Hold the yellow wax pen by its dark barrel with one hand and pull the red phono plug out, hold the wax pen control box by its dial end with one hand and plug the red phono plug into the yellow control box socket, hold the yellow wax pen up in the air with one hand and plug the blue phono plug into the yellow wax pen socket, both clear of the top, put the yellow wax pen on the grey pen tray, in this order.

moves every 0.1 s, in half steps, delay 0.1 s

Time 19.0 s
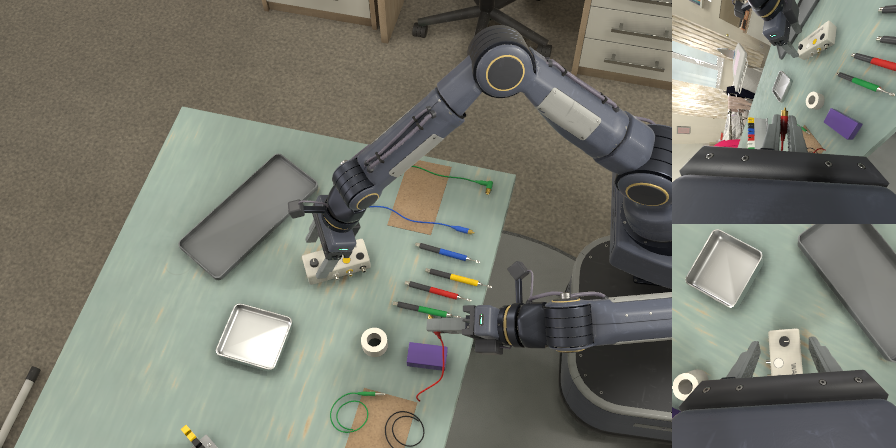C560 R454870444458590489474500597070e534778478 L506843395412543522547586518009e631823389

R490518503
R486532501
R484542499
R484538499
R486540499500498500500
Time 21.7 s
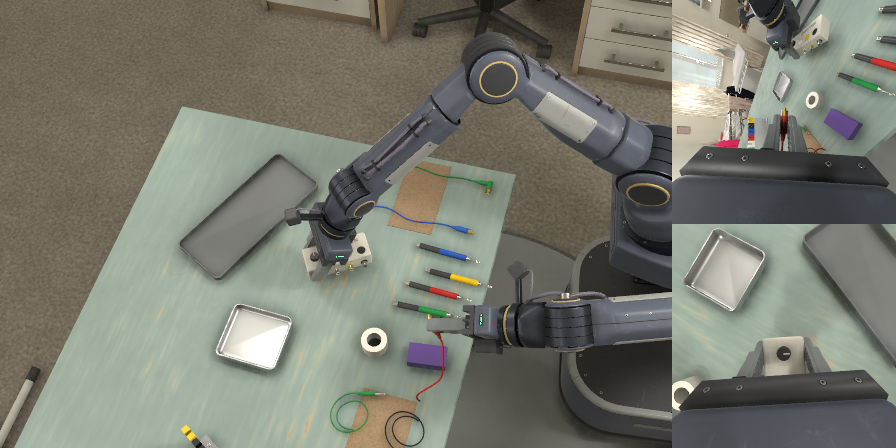C560 R454869441457590488473500596052e534778477 L506843395413543522547586518009e631823389

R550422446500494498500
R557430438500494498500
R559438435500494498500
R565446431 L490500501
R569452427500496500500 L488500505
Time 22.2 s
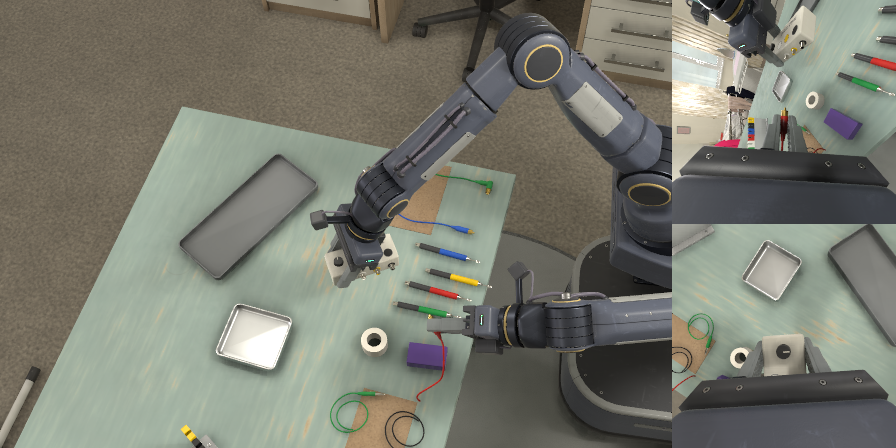C560 R470851425458590486469500595052e547762470 L506843395413543522547586518009e631823389

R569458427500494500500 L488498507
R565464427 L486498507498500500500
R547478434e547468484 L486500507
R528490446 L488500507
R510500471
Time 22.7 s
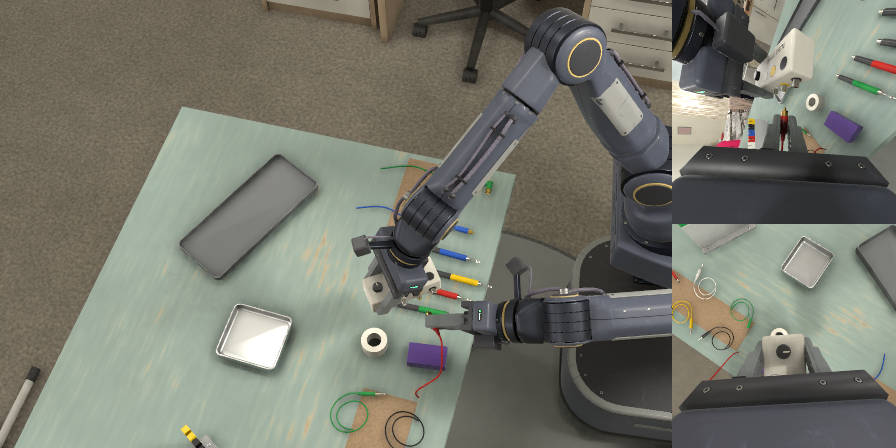C560 R484843409458590486467499594052e554756465 L506843397412543521547587517009e630823390

L490500501
L490500499
hold
R496500500500498498500
hold
hold
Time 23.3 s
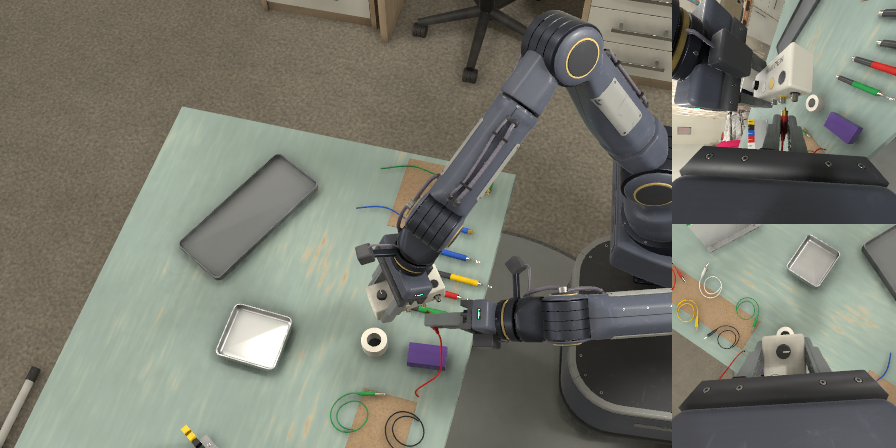C560 R485843406459590485466500594052e553757465 L506843397413543521547587517009e630823390

L488498501
L484496503500502500500
L484496505
R498502500 L484496507500502502500
R500502498498502500500 L485498511
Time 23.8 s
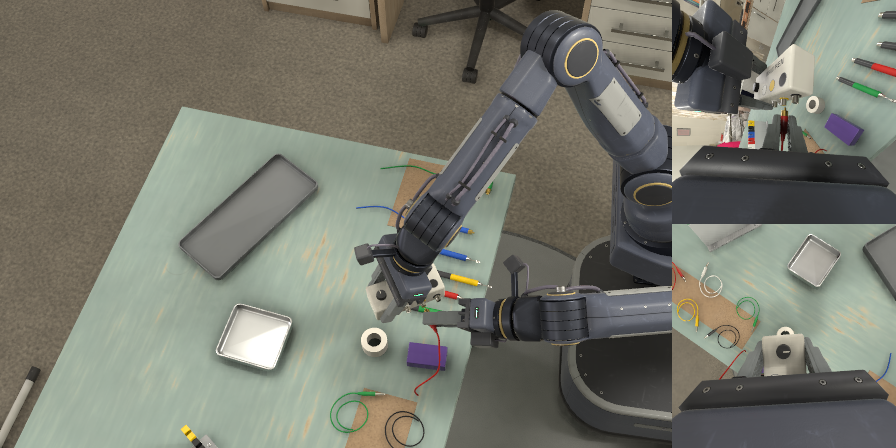C560 R485843406459590485466500594052e553757465 L505842398413543522547586517009e629823392

L485500513
R498500498 L487498513
L487498511502502500500
R500500496
hold
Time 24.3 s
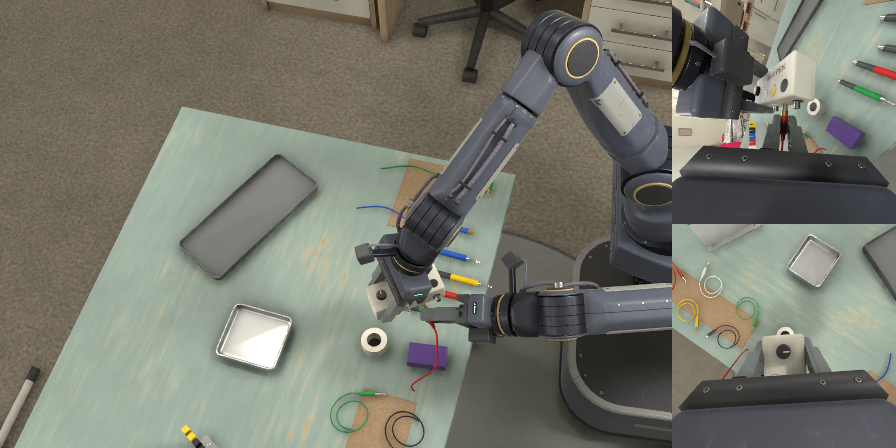C560 R485843406459590485466500594052e553757465 L504842400413543523547587517009e629823393

hold
hold
R500502494498504498500 L487500509
R501502490498506498500 L485500515
R501500488496506498500 L484500521
R503500486496506498500 L482498527502504502500
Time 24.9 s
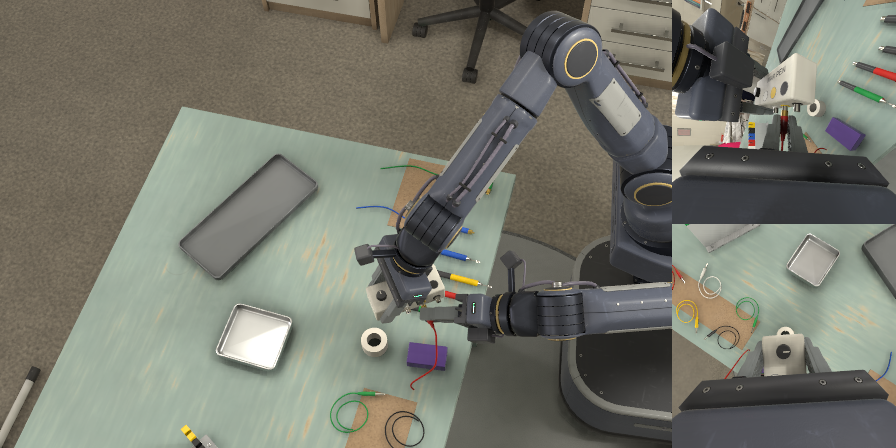C560 R485843406459590486467500594052e553757465 L504842400413543522547587517009e628823393

hold
hold
R503500492496502498500 L487500515502504500500
R502500498498500500500 L489500511502502500500
R500500502500498500500 L490500507500502500500
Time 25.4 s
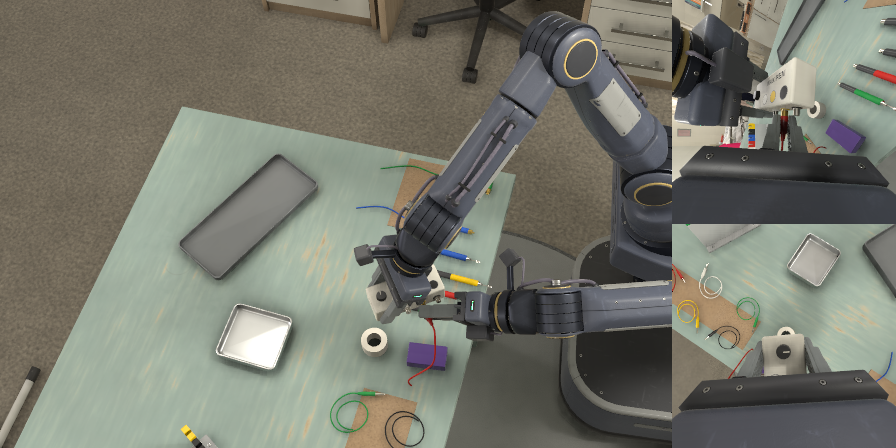C560 R485843406459590485467500594052e553757465 L503842401413543523547587517009e628823394

R498502504500498500500 L490500501498500500500
L490500497
hold
R496500502
hold
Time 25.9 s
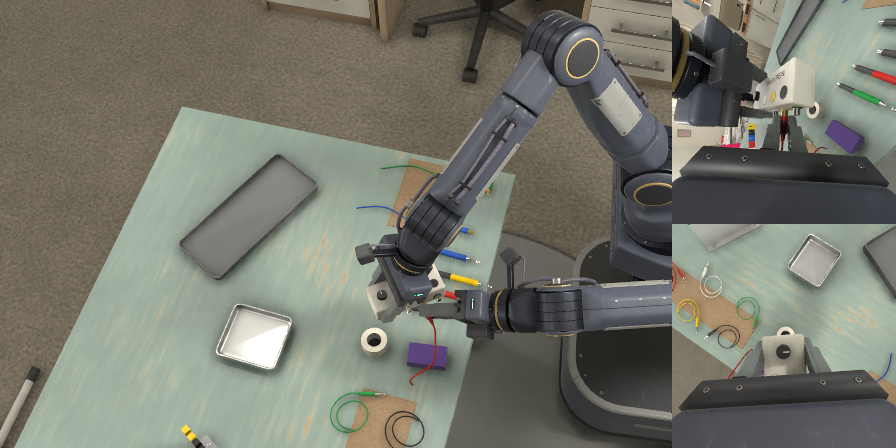C560 R485843406459590485466500594052e553757465 L504842402413543523547587516009e628822393

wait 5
L490500497500500500512
hold
hold
hold
hold
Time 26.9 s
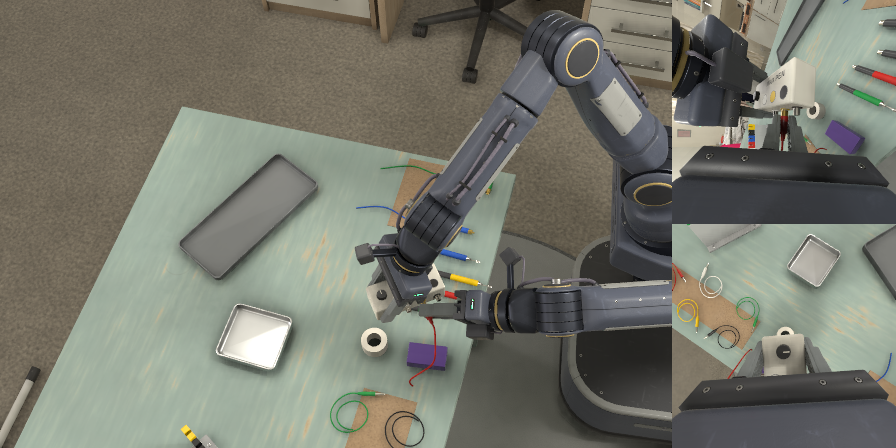C560 R485843406459590485466500594052e553757465 L503842402413543523547587517009e628823394

hold
hold
hold
hold
hold
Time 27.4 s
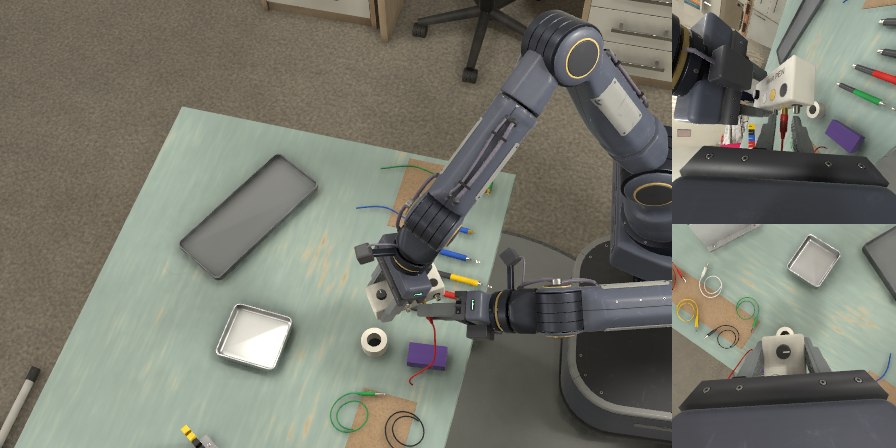C560 R485843406459590485466500594052e553757465 L503842401413543523547587517021e628823393

hold
R498500500
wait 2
L508490493
L525484492500500500503
L538486497505494492500
R496502502 L539498511511486483500e562422443
R483508517 L526512526514480477500e542414473
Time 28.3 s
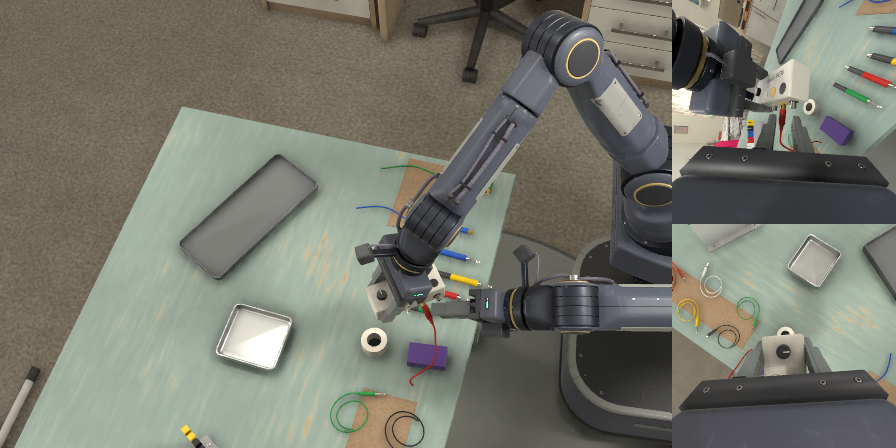C560 R485843406459590485466500594052e553757465 L511839402414547520551583522021e635815385

R467514537 L513526533518476473500
R450520556500502498500 L501532542520474470500
R439526567500504498500 L499532542522474472500
R433532571500504500500 L499532544522474472500
R431536573500504500500 L499536544524472474500
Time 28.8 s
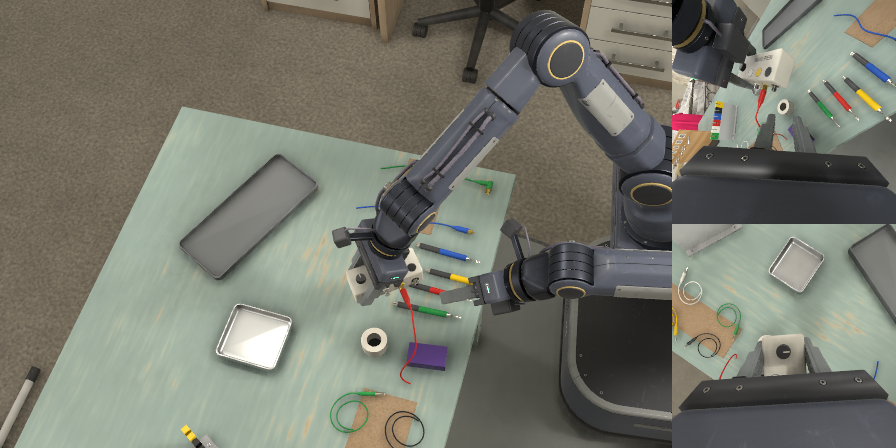C560 R475848418459590486467500595052e549760468 L514846410422562513560566546024e633806391

R435544571500504500500 L499536546524472476500
R437550567500504500500e488518525 L499540546526474476500
R443560562500504500500 L499540546528474478503
R444568560500506500500 L499542546529474480500
R452572552 L497542546529474482500
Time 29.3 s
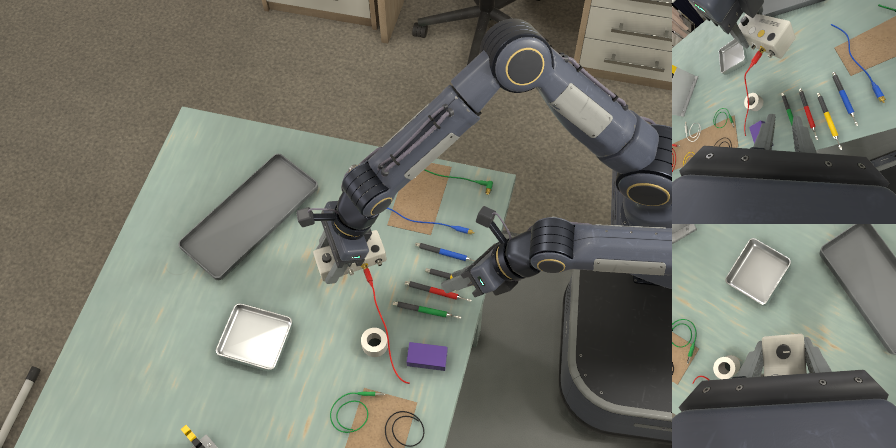C560 R459861435459590488471500596052e539771475 L516856422434574512556539573024e627805401

R457576545500504500500 L497546546531474484500
R470572532 L498548548531474486500
R483560517 L498548548531474486500
R492546507 L497542542527478488500
R494542502500502500512 L497536534523482490500
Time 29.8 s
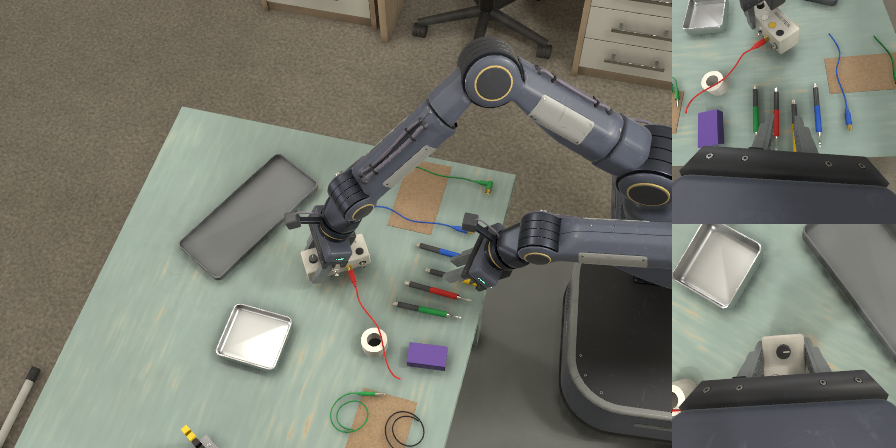C560 R451878443458590489473500596052e530783477 L517868434441579518540509591027e623810406

R496526500 L494520523514490495500
hold
hold
L492502501
hold
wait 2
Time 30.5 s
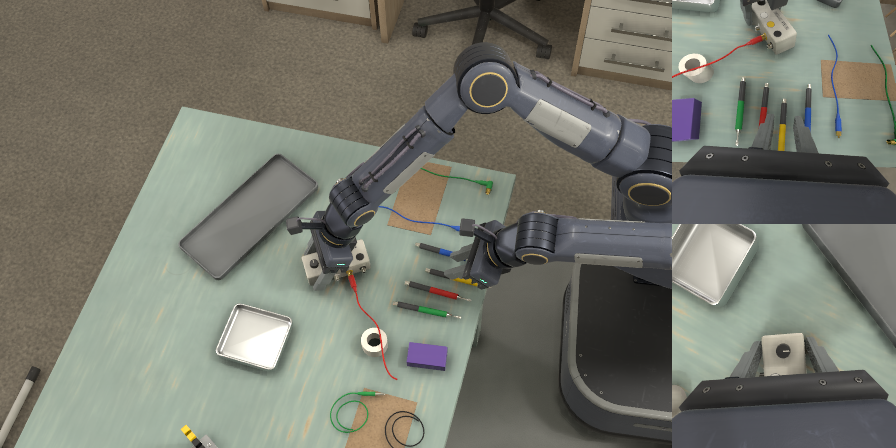C560 R452883443458590489474500597064e528786477 L518872437442579521535500594027e622812408

hold
hold
R494504502
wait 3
R500476502 L482516505498498496500
R510452505500500498497 L473530508498498494500
R531440516499504490500e559420510 L471538510498498494500
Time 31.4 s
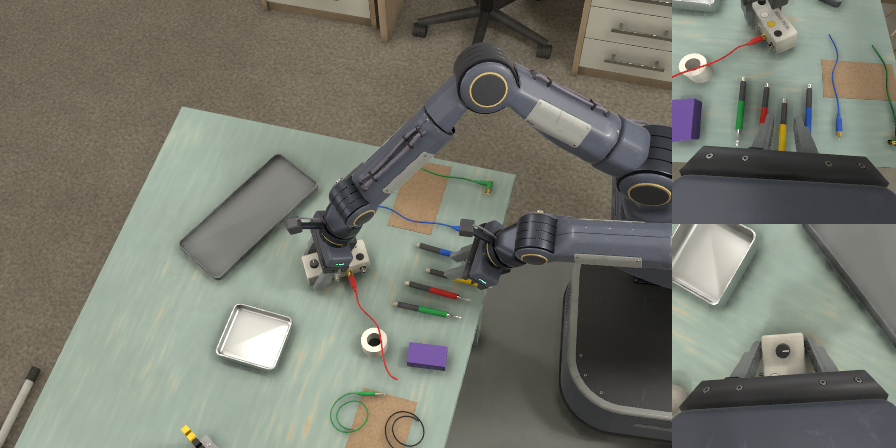C560 R452879443458590489474500597064e530783477 L517874438443580520534500594027e620815411

R554444526500512480500e565418507 L471538508498498494500
R577462538504520470500e564422499 L473534508
R594480545505524460489e560430494 L474530506498500500472
R602494547505528456500e554440494 L480518503
R605500542503528454494e550448496
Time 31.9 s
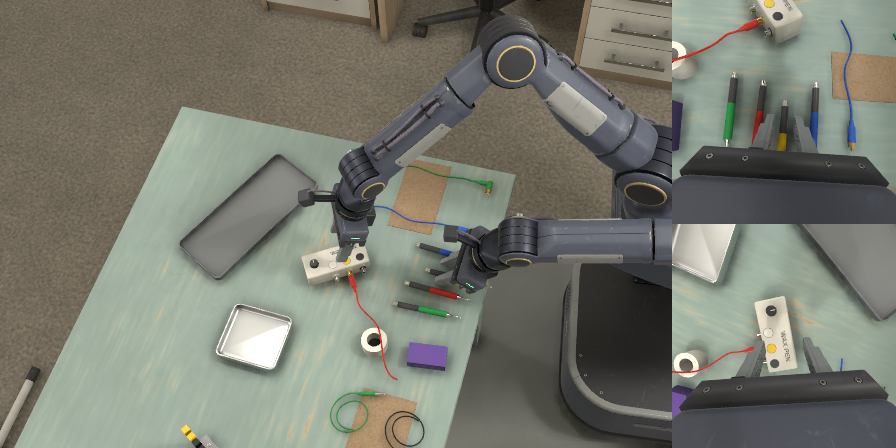C560 R468869451475597495486501599050e538773479 L513882439446582519533500594027e617823418

R605504534501528454500e546456497 L486502501500500500500
R605506530499528454494e542460499 L486500501
R610510526494530452500
R610510520493530454494
R611514516491530455500e535466487
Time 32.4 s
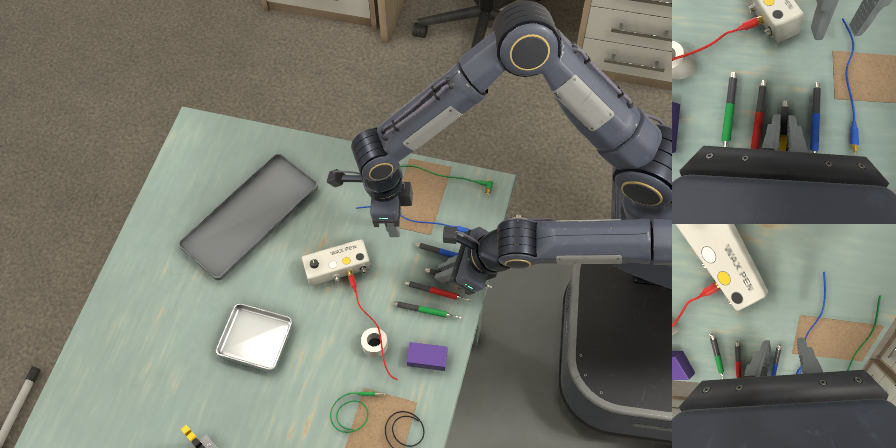C560 R499869461518598496515501599032e544768481 L513883439446582519533500594010e617823419

R609518510489528455496e529468484
R591516505489524463500e525472480
R571514505490520471500e523474484
R538508503495512482500
R512504503497504492500
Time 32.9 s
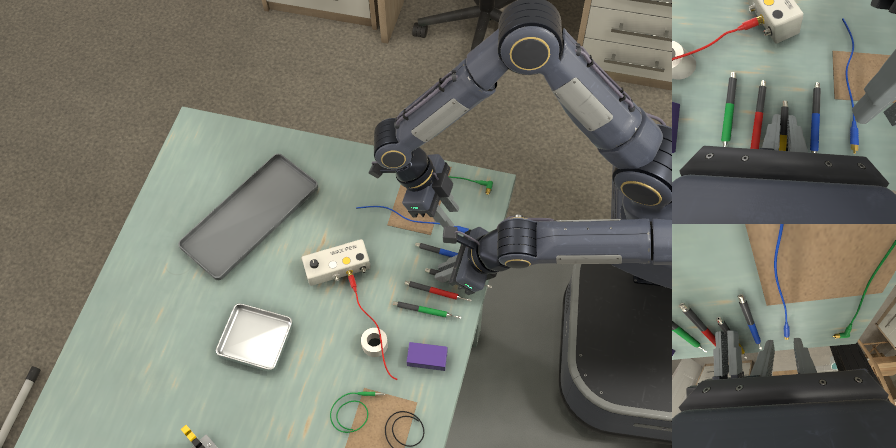C560 R523872463545587482536500593028e544767480 L513883439445582519533500594010e617823419

hold
hold
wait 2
L484500501
hold
hold
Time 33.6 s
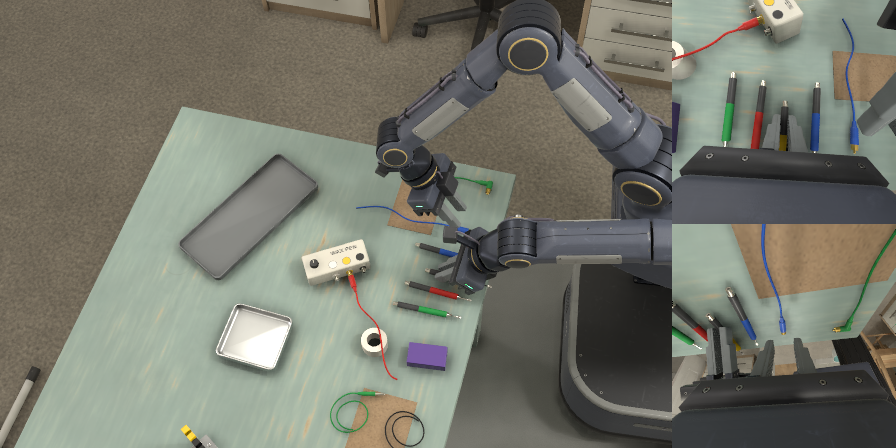C560 R523872463547586482536500593028e544768481 L513882439445582519533500594010e617824419

hold
R502518498
R506534496
R510542495
R510540497
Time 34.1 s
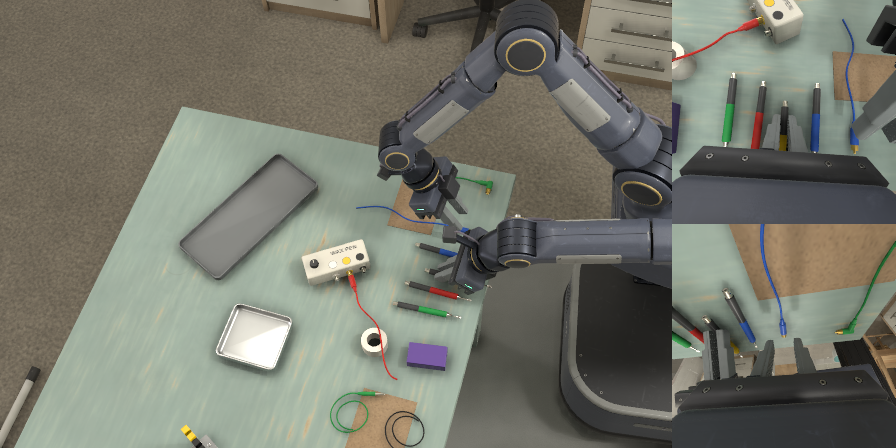C560 R524875463547586482536500593028e543769481 L513882439445582519533500594010e617824419

R508536497
R504528498
R500518498
hold
hold
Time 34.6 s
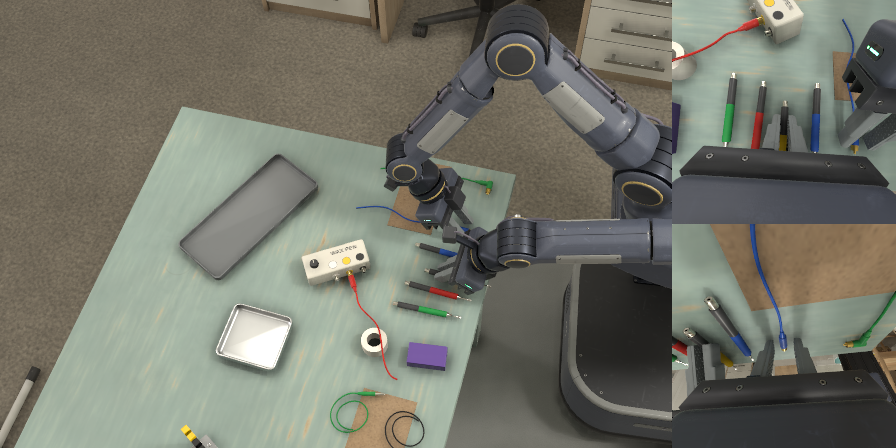C560 R527883462547586482536500593028e540772482 L513882439445582519533500594010e617824419

R498502500500498500472
hold
hold
hold
hold
hold
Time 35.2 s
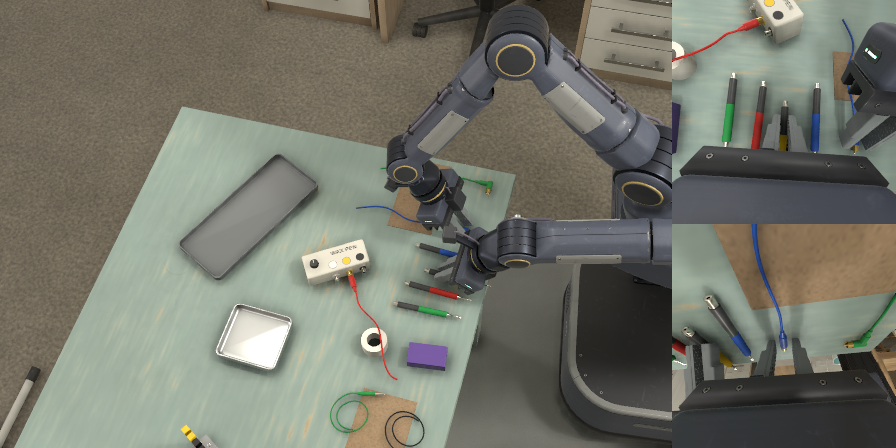C560 R527883462547586482536500593015e540772482 L513882439445582519533500594010e617824419

hold
hold
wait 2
R494482500 L486488501
R492458501498500502500 L486472501
R478436496495500508500 L488452501506500502500
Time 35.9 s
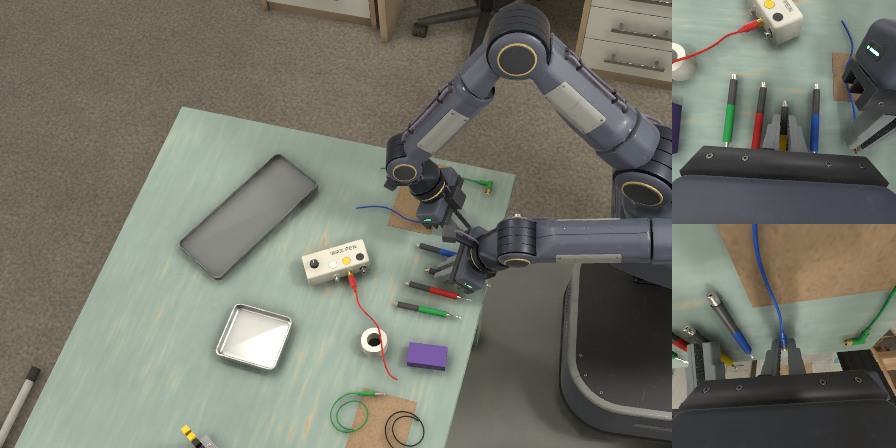C560 R527879462546587482536500593010e542769481 L512880439445582519533500594010e617822419

R461426491489498513500 L490440501512502503500
R445420486485496517500 L492428499520502504500
R436418481482494521500e563440455 L494424500527504506500e532444423
R434418473480494524500e561444451 L494420500531504508500
R433422465478494526500 L494420498531504508500
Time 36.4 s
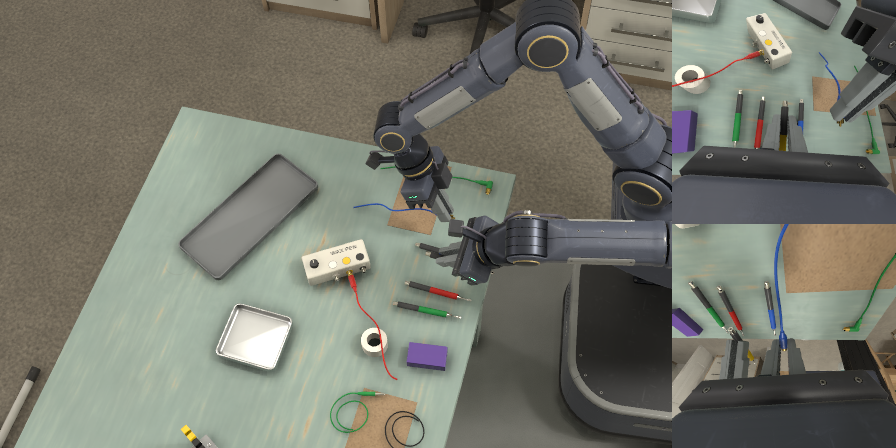C560 R516860458534590473531516594010e550761477 L513864439442575532535487593010e620816412

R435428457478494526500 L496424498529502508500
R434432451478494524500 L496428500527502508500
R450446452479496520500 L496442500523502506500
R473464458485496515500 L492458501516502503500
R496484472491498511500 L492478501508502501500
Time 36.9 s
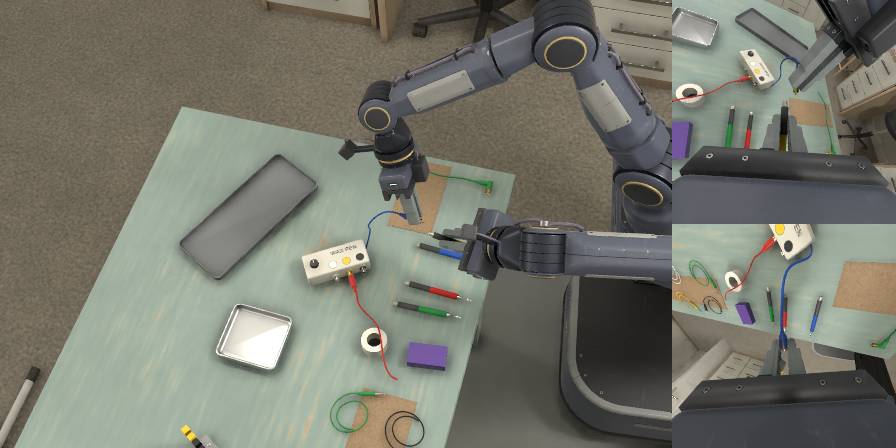C560 R502842445517589457521539590010e556756472 L515845438439561550538468587010e624813403

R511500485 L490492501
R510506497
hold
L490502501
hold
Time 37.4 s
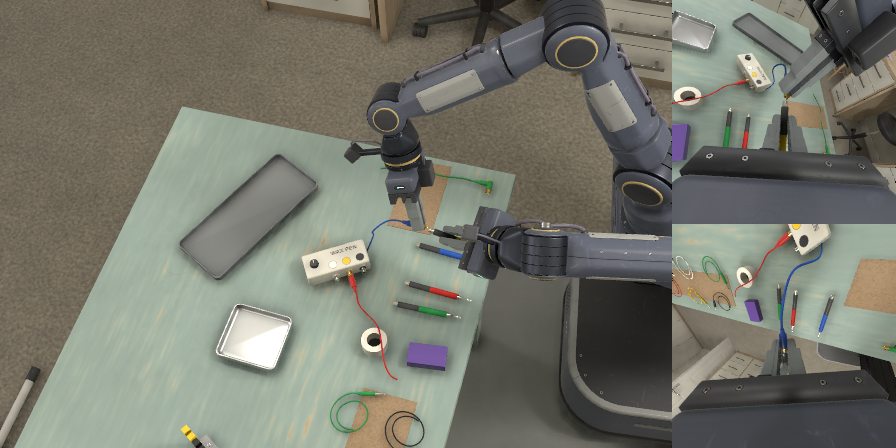C560 R504842442516588456520541589010e558755471 L515844438439561551539467586010e624813403

hold
hold
hold
hold
R494502502503504510500
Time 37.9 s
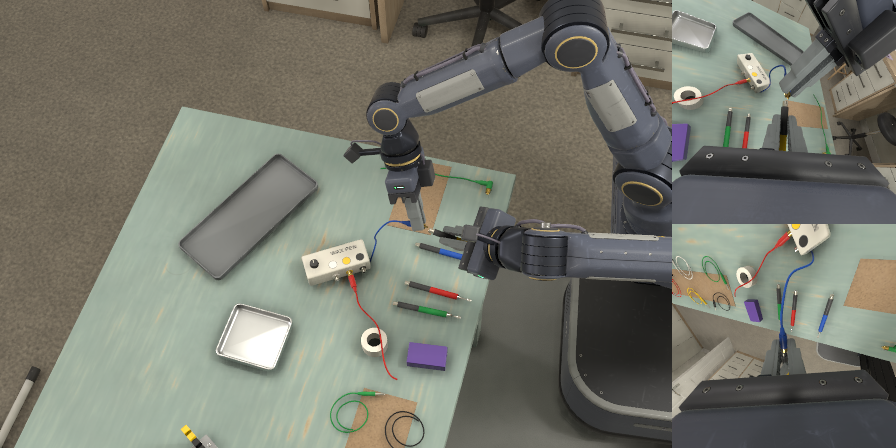C560 R504842442516588456520541589010e558755471 L515844438439561551539467586010e624813403

R494502500505510518500
R496500500506512524500
R494500500506510524500
R494502502503506516500
R496502502
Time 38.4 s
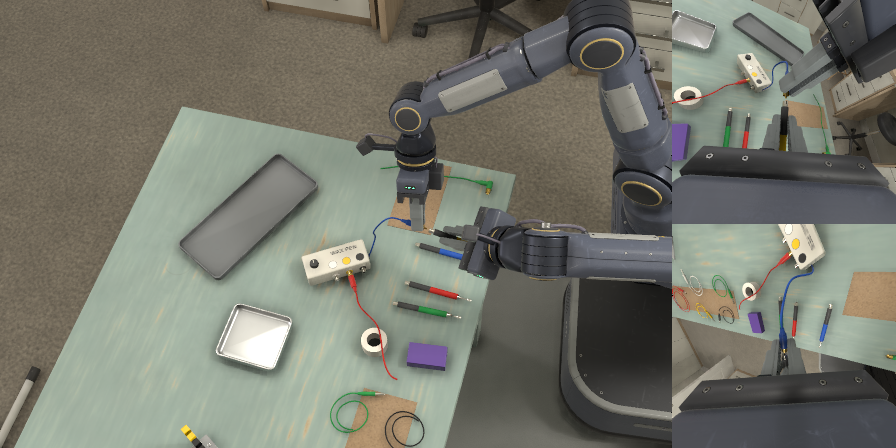C560 R504841442497591459520541589010e565750466 L515844438439561551539467586010e624813403

hold
hold
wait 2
R502504498
R510506495500502500500 L488500501
R514506493 L486498501502500502500
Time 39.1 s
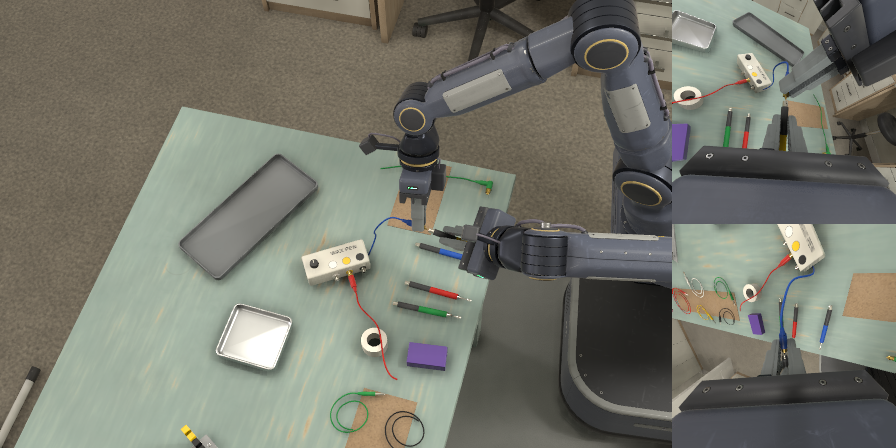C560 R505842442496591459520541589010e568749465 L515844438439561551539467586010e624813403

R512506495500500498500 L486498503
hold
hold
hold
hold
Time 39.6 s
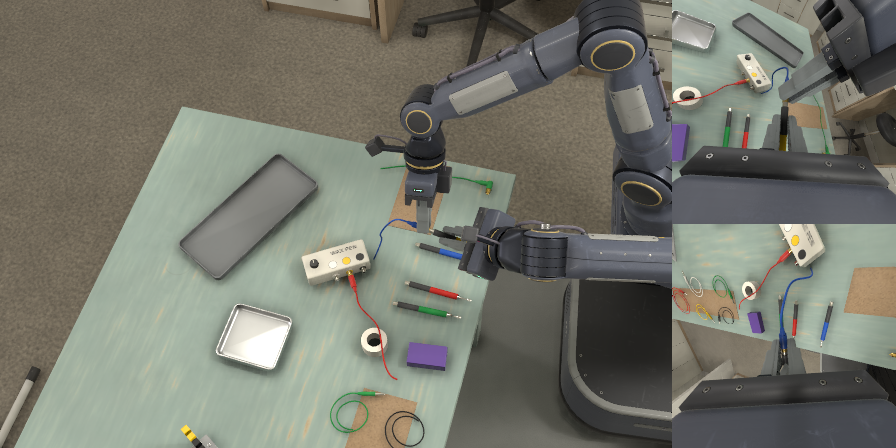C560 R506842441495591459521541589010e569749464 L515844438439560551539466586010e624813403

R508506497 L482498503500498502500
R514506495498498496500 L478496506500498504500
R519508493498496494500 L474494506
R523510490497496492500 L474494506
R519510493 L476496506502498504500
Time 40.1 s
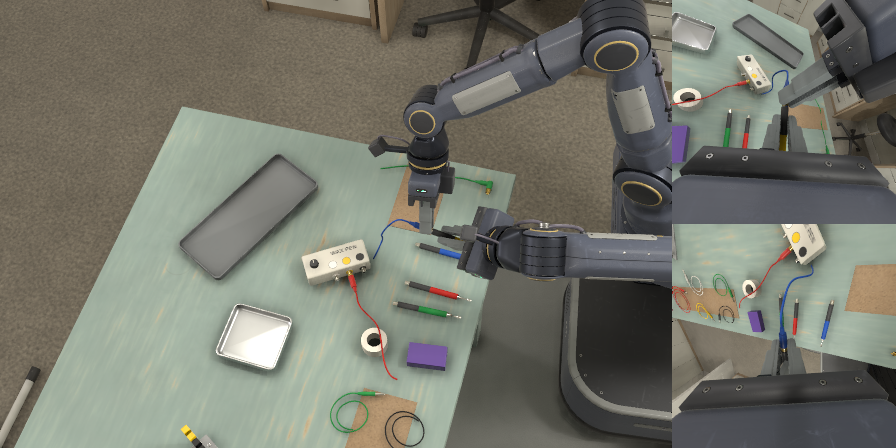C560 R507842441494591459521541589010e570748463 L514844438439560551539467586010e623814404

R518508493 L478496506
R512508495 L480498505
R504506498500496494500 L486500503500498502500
R500506500500498496500 L490500501
R494504500500500498500 L494500500500500500500
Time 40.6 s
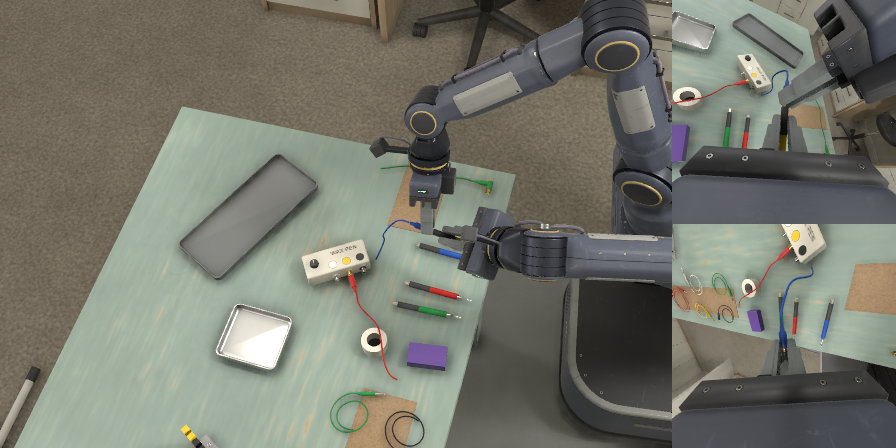C560 R508842441495591459520541589010e570748463 L515844438438560551539467586010e624813403

L494502500
R492502503
hold
hold
L492500501500502498516
hold
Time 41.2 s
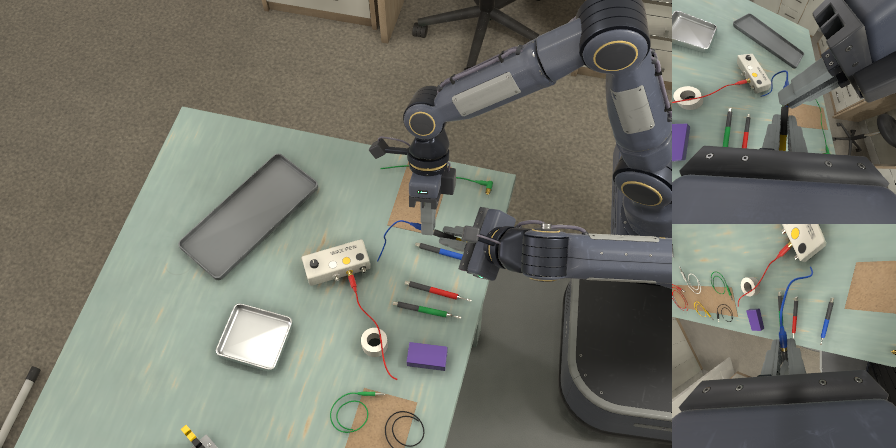C560 R508843441496591459521541589010e569748464 L515844438438560551538467586010e624813403

hold
L492500501498500500500
hold
L490500501500500500500
hold
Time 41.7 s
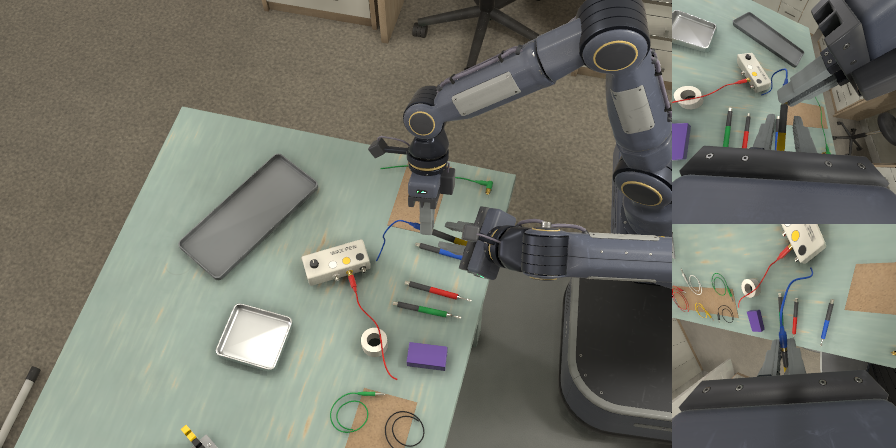C560 R507842441496591459521541589010e569748464 L515844438439561550538467586026e624813403

hold
L506484494500500500503
R492502505500502500500 L521468484498500500509
R477504512500516498500 L537456463494498496500
R458506523502532496500 L548460446489496489514
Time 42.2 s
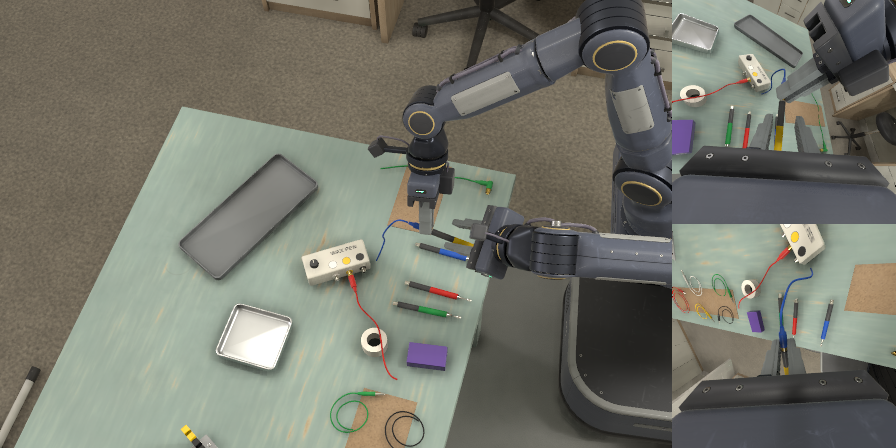C560 R506843441494591459525541588010e569749464 L520839435439562549538468587035e629808396

R444508532502544494500 L553470428483492483500
R437508537503550492500 L554484416478488480509
R433510537503552492500 L554492412476488476500e569422461
R433512537501552492500 L552492412476488476506e564428469
R433514539499554492500 L543490427478490480500
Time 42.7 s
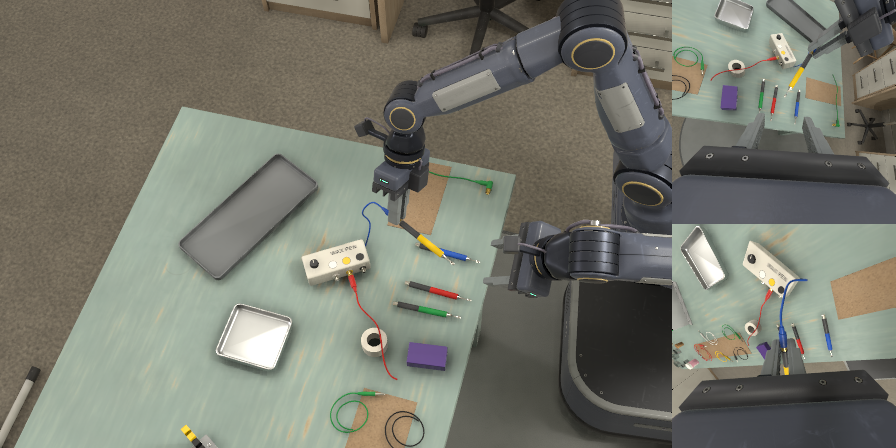C560 R492844449485593465558536573010e563751468 L535834416446577533526477594060e638796390

R435514537499554492500 L530494446483492485500
R435514537499554492500 L514496471
R435516537499554492500
R437518537498552494500
R435518539496552494500
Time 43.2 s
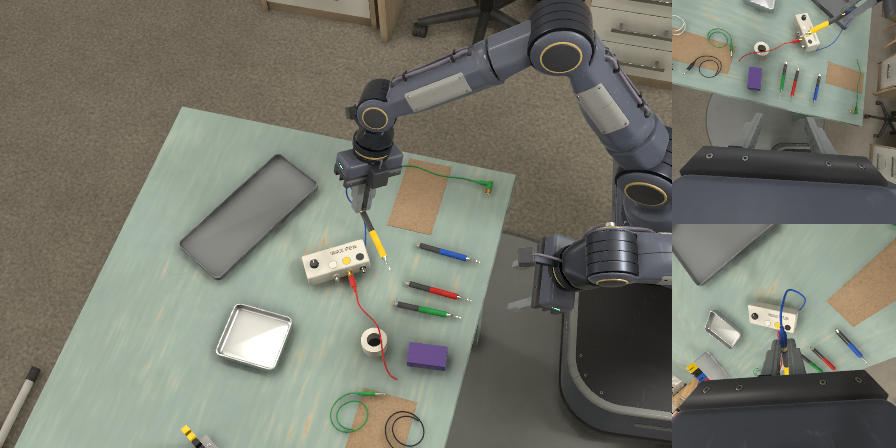C560 R475848458477594475590530533010e551759472 L541832406452584523519484597060e642789389

R435520539496554494500
R437522537496552494500
R437522537496552494500
R435524539494552494500
R437526537492552497500
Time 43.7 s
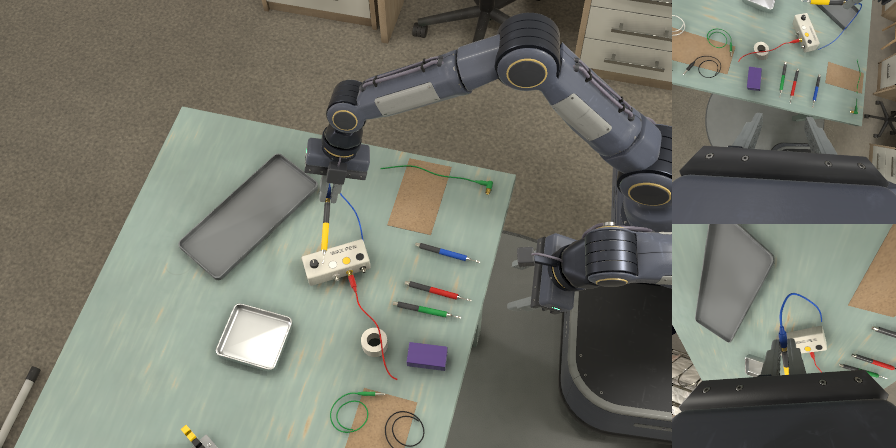C560 R459854468473595483596525486010e540769472 L541832407452584523519484597060e642789389

R437528537492552497500
R435528537492552497500
R435530539494552496500
R433532539492554499500
R433534537492552501500e484524499
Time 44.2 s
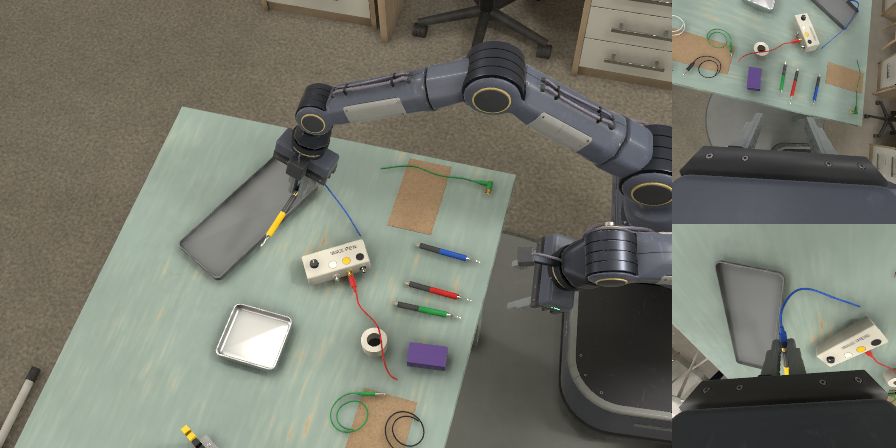C560 R443861476470595490579519442010e529783471 L541832407452584523520484597060e642789389

R429542539492552501500
R429552537492548501500
R440560529494532500500
R457558517498514502500
R473536510
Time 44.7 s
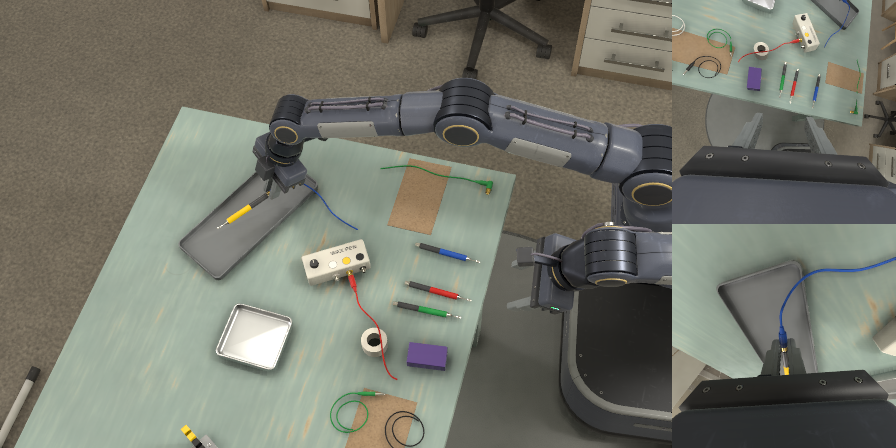C560 R430872483468595496556515419010e520802472 L541833407452584523520484597060e642789389

R482514505
hold
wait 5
R490504503
hold
hold
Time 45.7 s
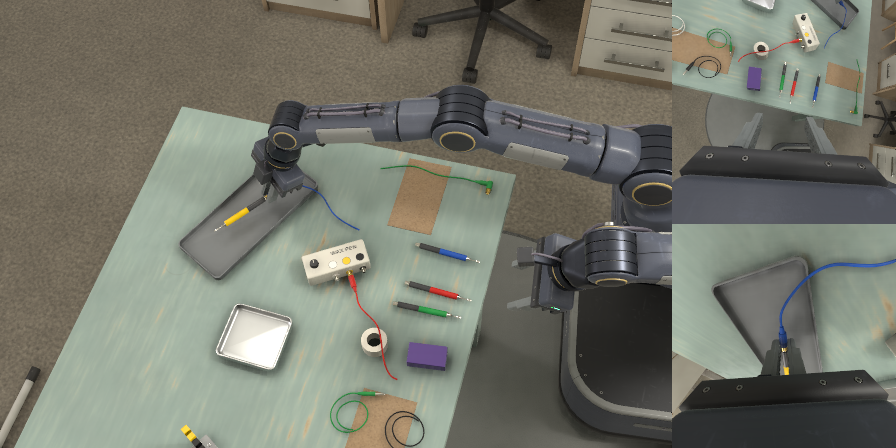C560 R429875483467594496555516418010e519806472 L541832407452584523520484597060e642789389

R488502505
R488510505
R490524507
R490534507498502498500
R488534505
R488526503500500500510
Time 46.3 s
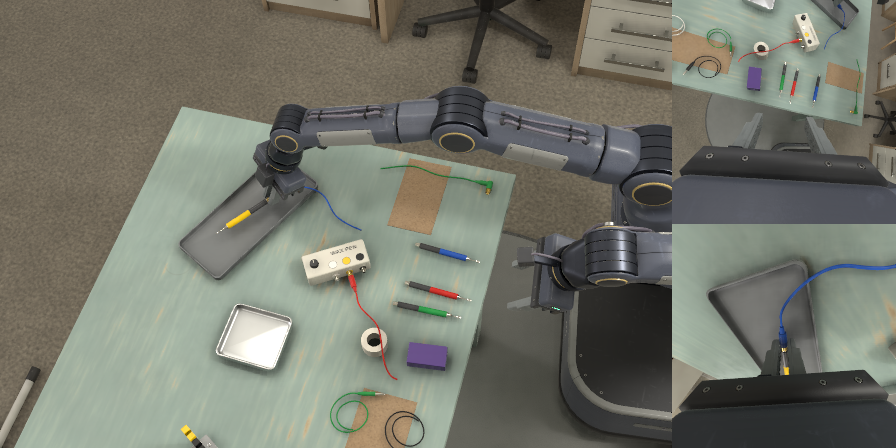C560 R430879484467594496555516418010e519808472 L541832407452584523520484597060e642789389

R488512503500500500507
R488504505500500500500
R488504505
hold
hold
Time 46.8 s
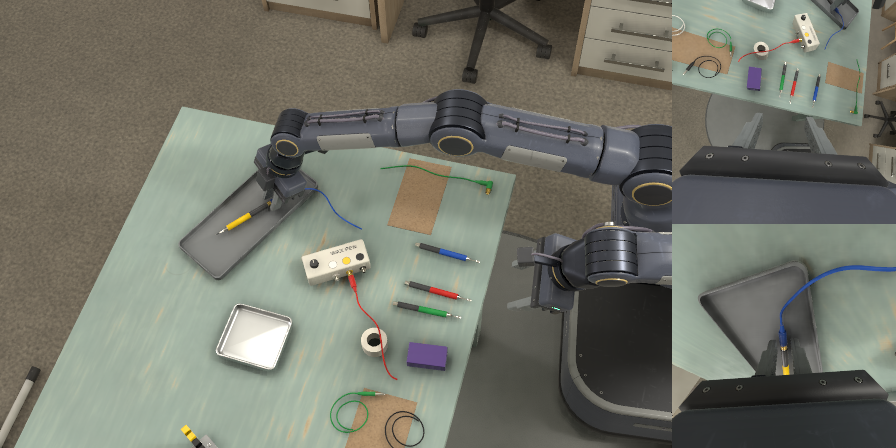C560 R429881484467594496555516418020e518809472 L541832407452584523520484597060e642789389

hold
hold
hold
hold
R494484504500500500507
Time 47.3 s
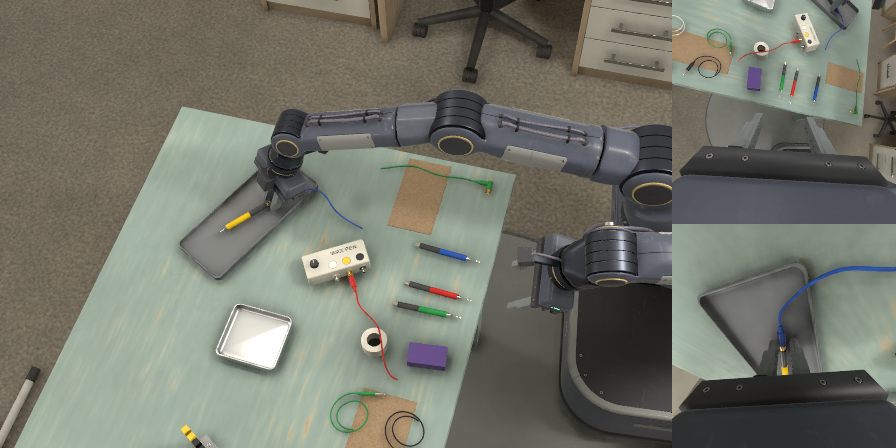C560 R429882484467594496555516418017e518809472 L541832407452584523520484597060e642789389

R500462504500500500521
R516440503502500500500
R534434501504502498536
R552430496506502500500
R560440494508504499519
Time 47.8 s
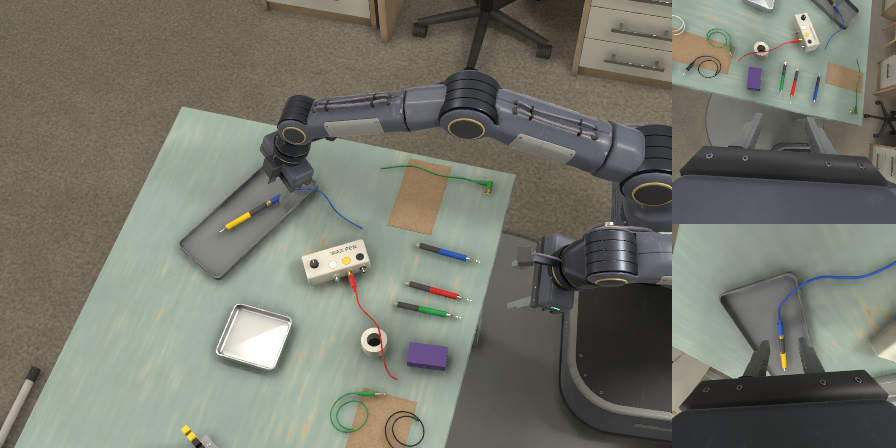C560 R438867483467594499554518418053e525790470 L541832407452584523520484597060e642789389

R552456494508504499500
R538470497506502498500
R518486501
R504496502
hold
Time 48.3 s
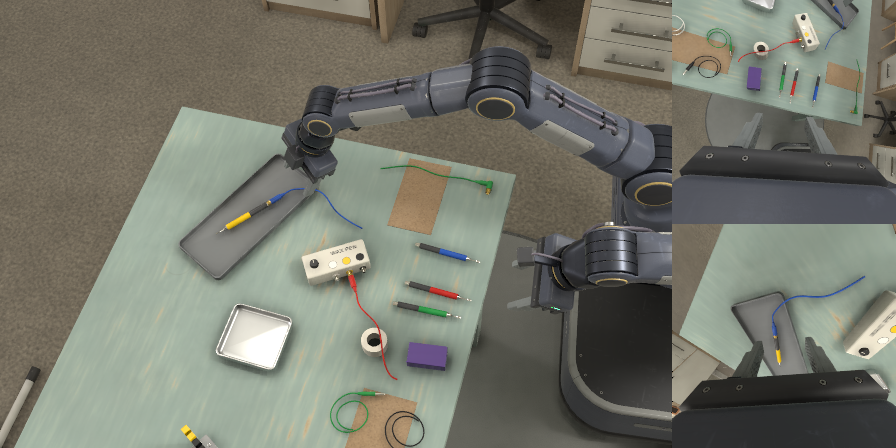C560 R447859482467594503553522418060e532777466 L541832407452584523520484597060e642789389

hold
L494500500
hold
R492502503
hold
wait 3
